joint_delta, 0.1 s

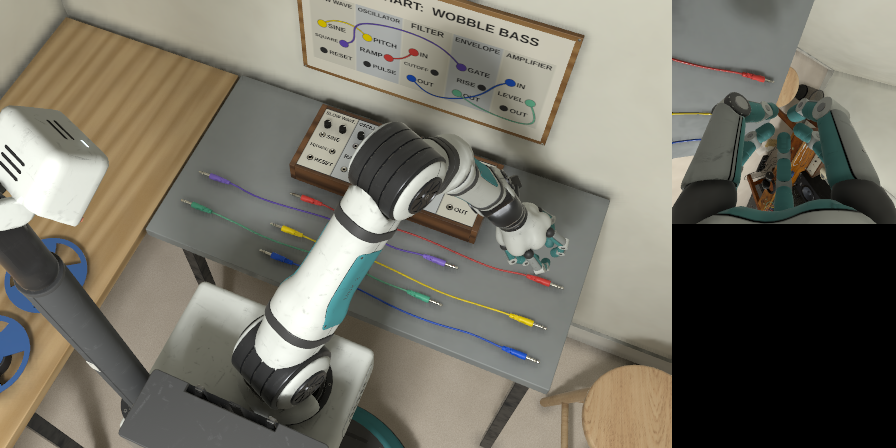R joints 24 33 116 107 -25 -17, 531 -315 969, 17 -51 -84, -53 -77 36, 28, tips 0 -25 144, 19 -6 143, 12 16 143, -12 16 143, -19 -6 143. Torso joints 767. Base. Camera -238 -257 2347, 43 22 -88, 41 -91 -3

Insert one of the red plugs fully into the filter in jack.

R467565444514401558514t500496503i508497504m504507504r495507504l492497504 B500500500
